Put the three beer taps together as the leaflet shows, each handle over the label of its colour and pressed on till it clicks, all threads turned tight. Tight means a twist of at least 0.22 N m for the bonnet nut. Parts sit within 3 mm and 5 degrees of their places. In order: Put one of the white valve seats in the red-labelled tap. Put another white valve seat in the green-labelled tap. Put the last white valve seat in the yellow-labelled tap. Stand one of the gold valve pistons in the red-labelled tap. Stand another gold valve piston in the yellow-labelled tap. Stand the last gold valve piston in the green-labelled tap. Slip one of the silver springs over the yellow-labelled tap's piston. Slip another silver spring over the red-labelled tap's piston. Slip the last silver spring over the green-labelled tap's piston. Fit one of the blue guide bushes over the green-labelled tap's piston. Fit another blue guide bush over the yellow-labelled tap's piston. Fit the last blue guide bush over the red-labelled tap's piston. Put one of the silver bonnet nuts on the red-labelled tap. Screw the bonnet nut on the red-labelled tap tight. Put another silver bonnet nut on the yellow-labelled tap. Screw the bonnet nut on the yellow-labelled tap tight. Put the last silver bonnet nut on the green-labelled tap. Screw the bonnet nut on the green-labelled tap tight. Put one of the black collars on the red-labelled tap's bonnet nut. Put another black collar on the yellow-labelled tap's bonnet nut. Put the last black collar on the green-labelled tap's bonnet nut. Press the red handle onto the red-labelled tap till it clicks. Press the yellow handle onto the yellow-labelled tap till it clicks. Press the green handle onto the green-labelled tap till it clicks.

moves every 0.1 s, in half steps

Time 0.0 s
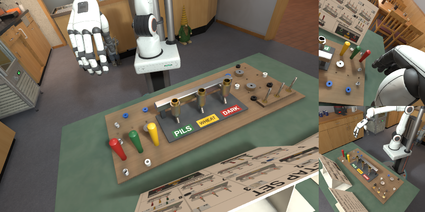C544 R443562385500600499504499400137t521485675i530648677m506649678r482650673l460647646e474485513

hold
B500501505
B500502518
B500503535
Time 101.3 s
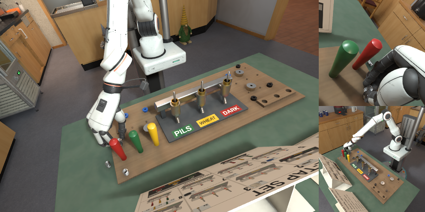C544 R445621333500600499447500415007t521552677i534580679m509581678r486558588l470557579e468499449

R500488502
R500474502
R501452504
R505434505
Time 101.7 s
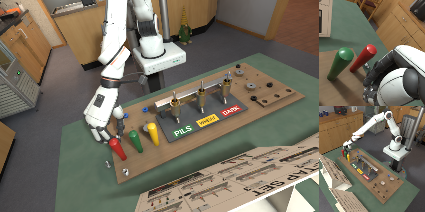C544 R445614333500600499446499416007t521552676i534580679m508581678r486558587l469557579e468497452

R511416506
R520404508
R531402512500498500500
R545408517
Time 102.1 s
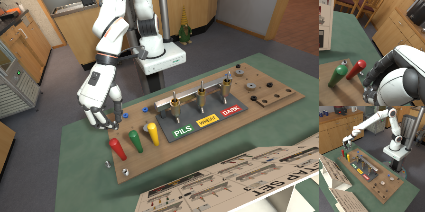C544 R449596335500600498447499415007t521552676i534580679m508581678r486558587l469557579e470492461

R558416520
R569426524502498500500
R580440528
R586450530502496500500
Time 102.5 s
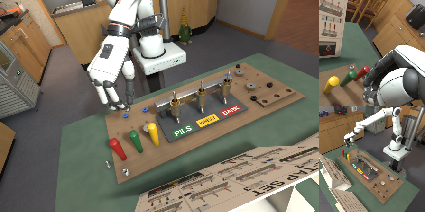C544 R466579341500600498448498415007t521552676i534580679m508581678r486558587l469557579e474488471

R591462533
R593472533502496498500
R597484534
R597488534
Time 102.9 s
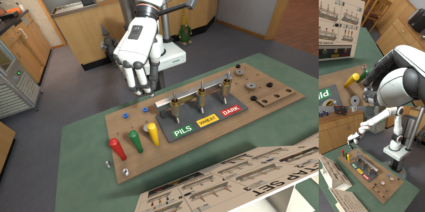C544 R487574348500600498450498413007t521552676i534580679m508581678r486558587l469557579e477486478

R597490534502496500500
R597492534
R599494534502496498500
R597492534502496498500
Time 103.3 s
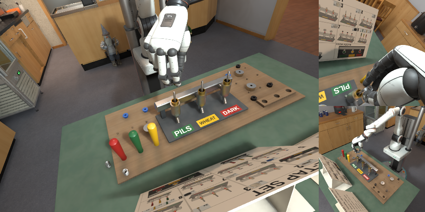C544 R508572355500600498452498412007t521552676i534580679m508581678r486558587l469557579e480486481

R593492533t500504499i499496498r500500499l501500499
R591496532502498498500
R573508525502496500500
R551518520
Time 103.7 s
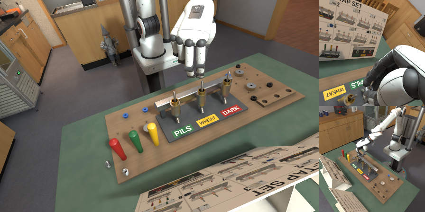C544 R525572361500600499454499411007t521552677i534579678m508581678r486558586l470557578e484486480

R527520511
R509516504
R500510502
hold
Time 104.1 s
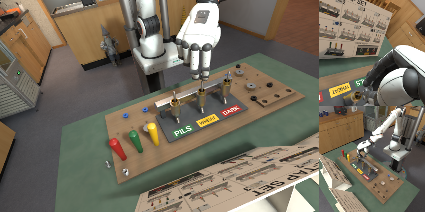C544 R528575362500600499454499411007t521552677i534579678m508581678r486558586l470557578e485487479

hold
R498498502500500498500
hold
hold
R498500500
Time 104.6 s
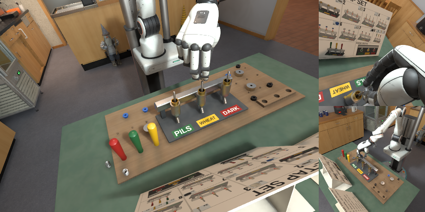C544 R528575362501600499454500411007t521552677i534579678m508581678r486558586l470557578e485487479

R498504500
R498512500
R498520500
R498532502
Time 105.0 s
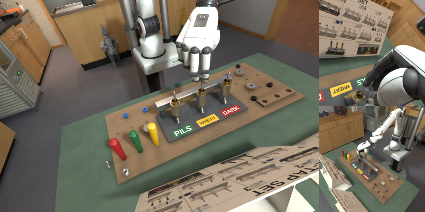C544 R528578362501600499454500411007t521552677i534579678m508581678r486558586l470557578e485487479

R498540502
R498542502500498500500
R498534500
R496522501
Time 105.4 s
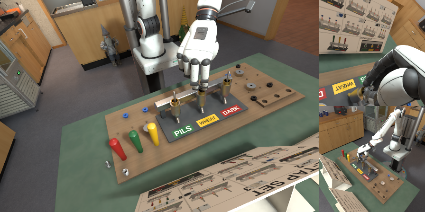C544 R528587362501600500455500411007t521552677i534579678m508581678r486558586l470557578e487488476

R498510500t501503499i500498499
R498502502t500501500i500499500m500499500
Rt500499500i500501500m500501500
Rt500499500i500501500m500502500
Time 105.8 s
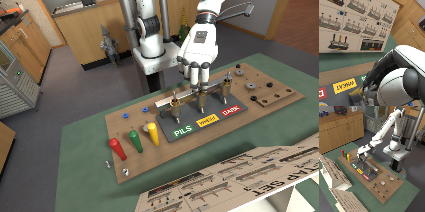C544 R528589362501600499454500411008t521551677i534580678m508581678r486558586l470557578e487488476

Rt500498500i500502500m500503500
Rt500497500i500503500m500503500
Rt500495500i500506500m500504500r500500501l500500501
Rt501497500r500500503l500499502
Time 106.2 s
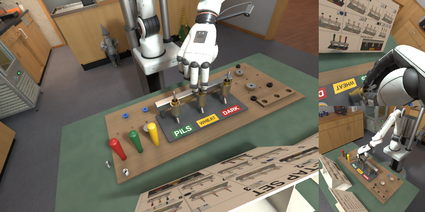C544 R528589362501600499454500411016t520547677i534583678m508585678r486558587l470557578e487488476

Rr500498504
Rr500498504l500500502
Rr500500503l500500502
Rr500500503l500500502
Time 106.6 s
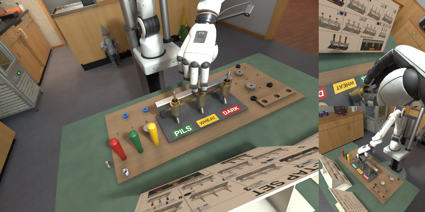C544 R528589362501600499454500411020t521546677i534587678m508587678r486557592l469556581e487488476

Rr500501502l501499503
Rl501500502
Rl501500502
Rt500498500i499503500m500503500
R498488502t500497500
R498474502
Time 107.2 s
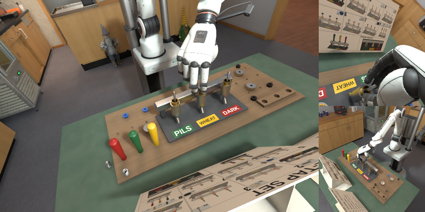C544 R528588362501600499454500411023t521544677i533589678m508589678r486557593l470556584e487488476

R498454500i500501500
R493442497
R473442481
R450450460
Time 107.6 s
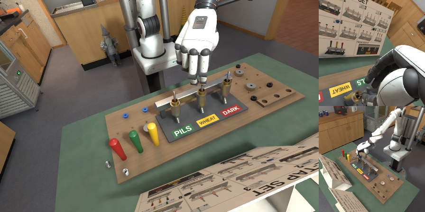C544 R526577360501600499454499411026t521543677i533590678m508590678r486557593l470556584e485487479

R431474445500498500500
R424494441
R422506441500498500500
R423506439
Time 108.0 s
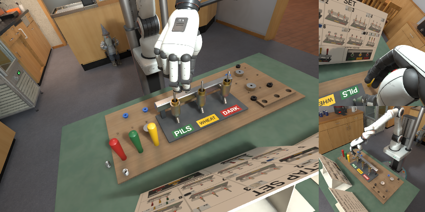C544 R511574348501600500456500410026t521543677i533590678m508590678r486557593l470556584e483488473

R421506439498498500500
R421506439498496500500
R421506439
R423508439496498501500
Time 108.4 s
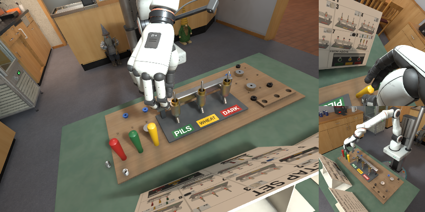C544 R494576334501600501458501409026t521543677i533590678m508590678r486557593l470556584e481491464

R423510439496498501500
R424514441
R426520442496498501500
R426528442
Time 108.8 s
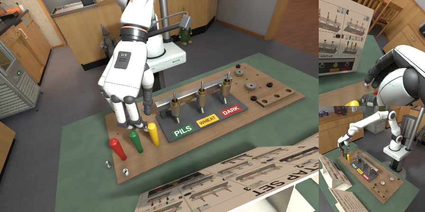C544 R480578322501600500459501409026t521543677i533590678m508590678r486557593l470556584e477496454

R429538446498498500500
R433546447498498500500
R440558452
R448570458496498501500
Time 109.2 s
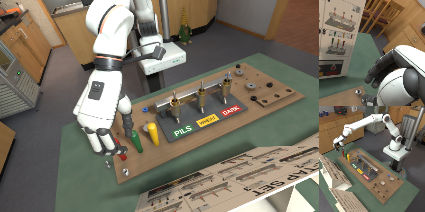C544 R463589308501600501461501408026t521543677i533590678m508590678r486557593l470556584e472504442

R461578470
R471580480
R485572489
R495558495
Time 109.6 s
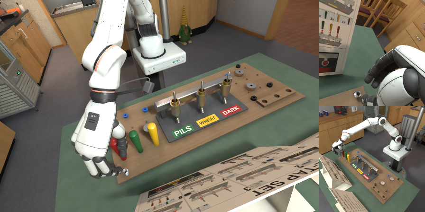C544 R456604303501600500462500408026t521543677i533590678m508590678r486557593l470556584e469511434

R500538500
R500522502
hold
hold
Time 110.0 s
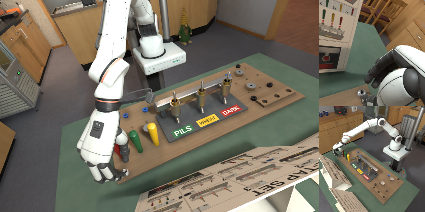C544 R456612302501600499462499408026t521543677i533590678m508590678r486557593l470556584e469513433

hold
hold
hold
R500508502
R500518502
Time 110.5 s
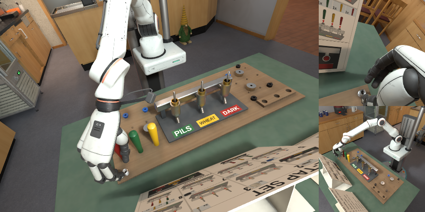C544 R456612302501600499462499408026t521543677i533590678m508590678r486557593l470556584e469513433

R502530502
R502536502
R501530504
R500518502
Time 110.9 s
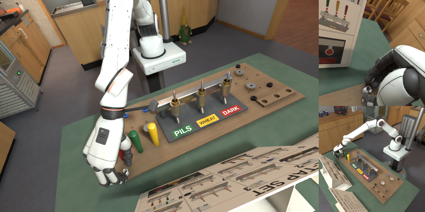C544 R456620302501600499462500408026t521543677i533590678m508590678r486557593l470556584e469515430

hold
hold
hold
Rt500506500i500495500m500495500
hold
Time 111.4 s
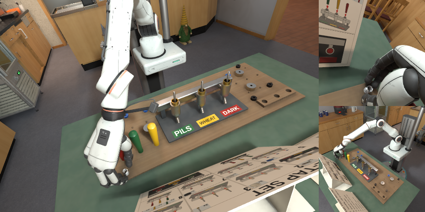C544 R456620302501600499462499408024t521544677i533589678m508589678r486557593l470556584e469516430

Ri500495500m500494500
Rt500505500i500495500m500494500
Rt500504500i500495500m500494500
Rt500504500i500495500m500494500
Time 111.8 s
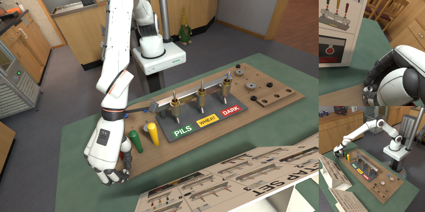C544 R456620302501600499462499408010t521551677i533582678m508581679r486557593l470556584e469516430

Rt500500499i500494500m500499500
Rt500503499i500498499m500498499
Rt500505498m500498498r499500497l500500497
Rt501507499m500497499r500500496l500500496
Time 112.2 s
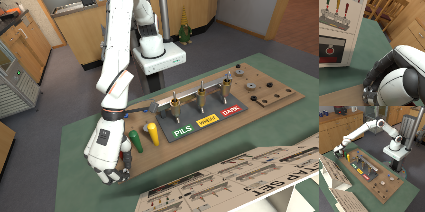C544 R456620302501600499462499408008t521550677i534580678m509579678r486557593l470556584e469516430

Rr500500496
Rt500505499i499498500r500501496l500501497
hold
hold
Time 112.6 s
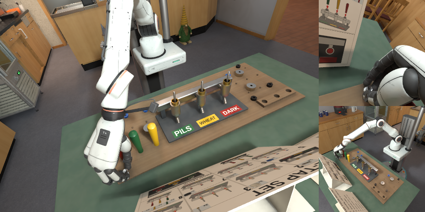C544 R456620302501600499462499408007t522552677i534581678m509580679r486558588l469557580e469516430

R500488502
R501474504
R503450505
R508432509
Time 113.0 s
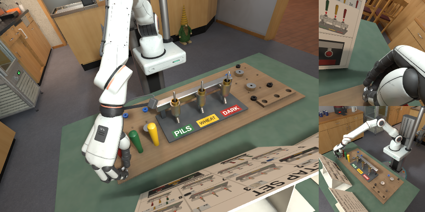C544 R456615303501600499462499408007t522552677i533581679m509580679r486558587l469557579e469513432

R521416514
R534408523
R546414535
R556424543
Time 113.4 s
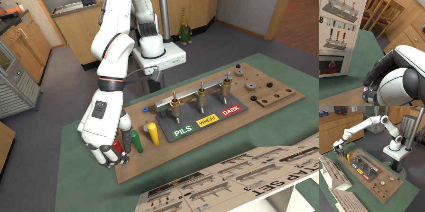C544 R463597307501600498462498408007t522552677i533581679m509580679r486558587l469557579e472505441

R568434549m500497498r500501499l501500499
R573444554
R576454557
R578462559
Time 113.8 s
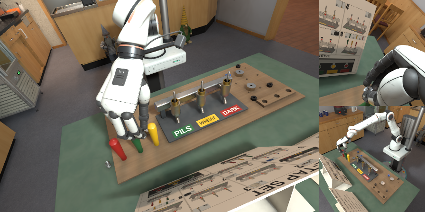C544 R479585318500600498462498408007t522552677i533581679m509579678r486558586l470557578e477497452

R583468560
R585472561
R585478561
R583482562
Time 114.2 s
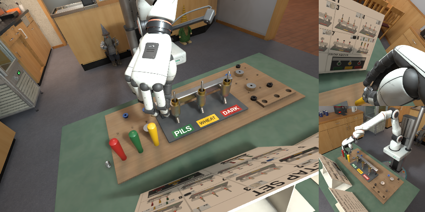C544 R494579329500600498462498408007t522552677i533581679m509579678r486559586l470557578e481492463

R585484563
R585486563
R585488563
R583488562
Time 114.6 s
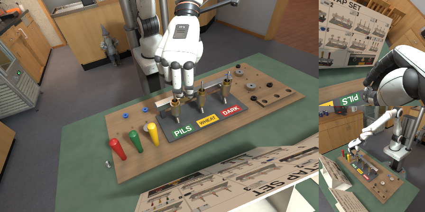C544 R513576343500600498462498408007t522552677i533581679m509579678r486559586l470557578e484489471

R583488562
R585486561
R585488563
R585488563
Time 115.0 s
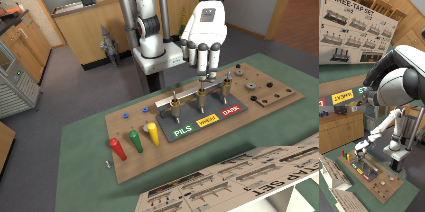C544 R534573358500600498462498408007t522552677i533581679m509579678r486559586l470557578e487488477

R583488562
R578492557
R564504548
R546516535
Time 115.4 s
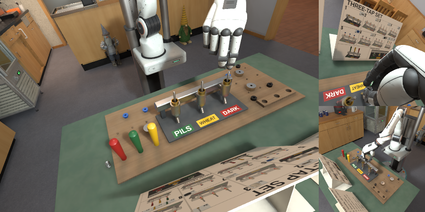C544 R550572370500600498462499408007t522552677i533581679m509579678r486559586l470557578e490488479

R525518519
R508516509
hold
hold
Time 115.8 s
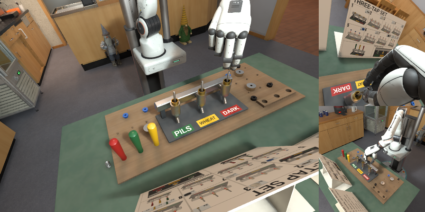C544 R554575372500600499462499408007t522552677i533581679m509579678r486559586l470557578e492488479

hold
Rt499504499i500497499m500498500
R498500500
R498502500
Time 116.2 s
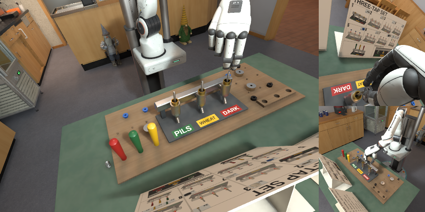C544 R554575372501600499462500408007t521551677i534580678m509580679r486559586l470557578e492488478

R496508501
R496514501
R498520502
R498530502
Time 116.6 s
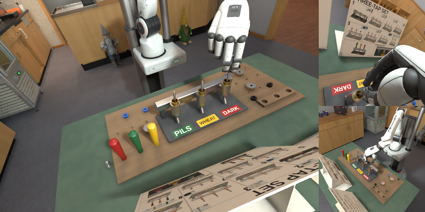C544 R554578372501600500462500408007t521551677i534580678m509580679r486559586l470557578e492488478

R498540500
R498540500
R497534503
R497522503
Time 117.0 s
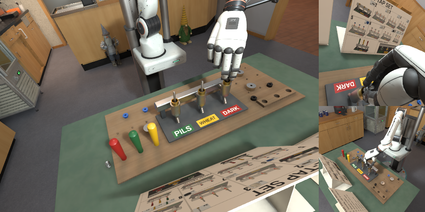C544 R554587372501600500462500408007t521551677i534580678m509580679r486559586l470557578e494489476

R498512500t500503499i500499499
R498502500t500501500i500499500m500499500
Rt500499500i500501500m500501500
Rt500499500i500502500m500502500
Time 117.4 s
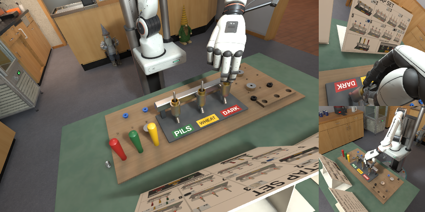C544 R554589372501600499462500408009t521550677i534580678m509580679r486559586l470557578e494489476

Rt500498500i500502500m500503500
Rt500498500i500503500m500503500
Rt500495500i500505500m500508500r500500501l500500501
Rt500497500r500500503l500499502
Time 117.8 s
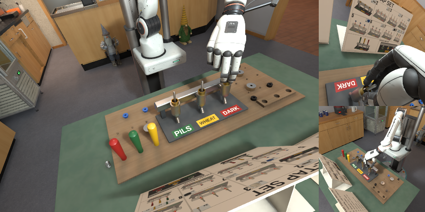C544 R554589372501600499462500408015t521548677i534584678m509584679r486558587l470557578e494489476

Rt500499500m500503500r500498504l501498504
Rm500499499r500498504l501498504
Rr499500503l500500502
Rr500500503l500500502
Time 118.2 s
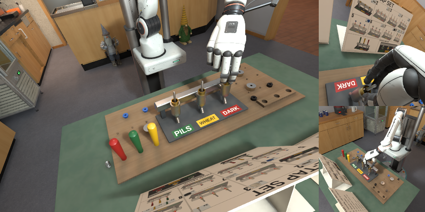C544 R554589372501600499462500408019t521546677i534587678m509587678r486557592l470555583e494489476

Rl500500502
Rr500500502
hold
R498496500
R498488500
R498476502
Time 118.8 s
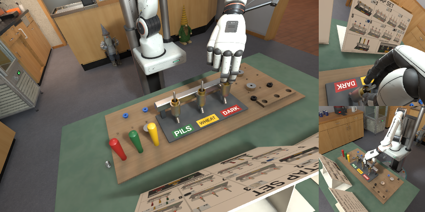C544 R554588372501600499462500408019t521546677i534587678m509587678r486557594l470555585e494489476

R498456502
R494442499500498500500
R470440486502496500500
R444450469502494500500
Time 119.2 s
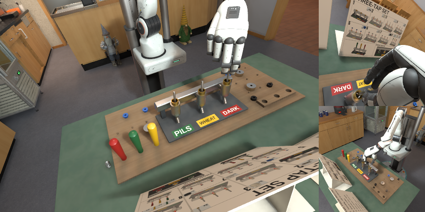C544 R552577371501600500463500407019t521546677i534587678m509587678r486557594l470555585e491488478

R425472457500494500500
R418490452500492500500
R414502453500492500500
R414504453498492498500
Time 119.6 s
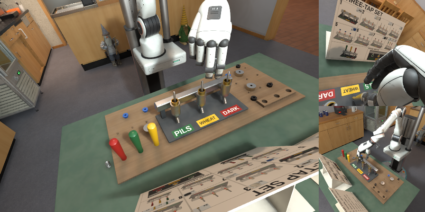C544 R535574361501600501469501405019t521546677i534587678m509587678r486557594l470555585e486487479

R416504453498494498500
R414504453498494500500
R414504453498492500500
R414504453498492500500
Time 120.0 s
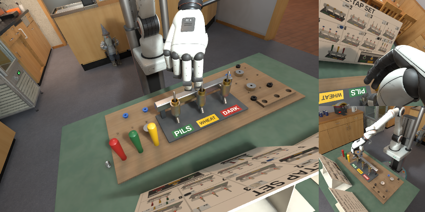C544 R517575350502600501475501403019t521546677i534587678m509587678r486557594l470555585e482487477

R414504451498492500500
R416504453496494501500
R416504453496494501500
R418504452498492500500
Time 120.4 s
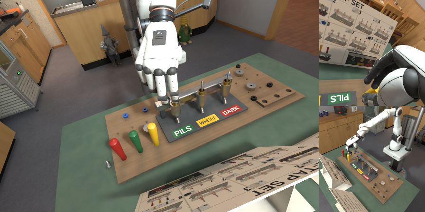C544 R499576339501600500480500402019t521547677i534587678m509587678r486557594l470555585e479488471

R418504454498492500500
R421504456498494500500
R435502465498496500500
R449500472498496500500
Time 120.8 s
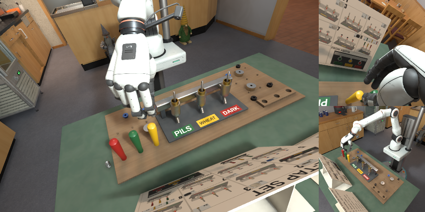C544 R482578329501600500486500401019t521547677i534587678m509587678r486557594l470555585e475491464

R468500484
R482500492
R491498498498500500500
hold
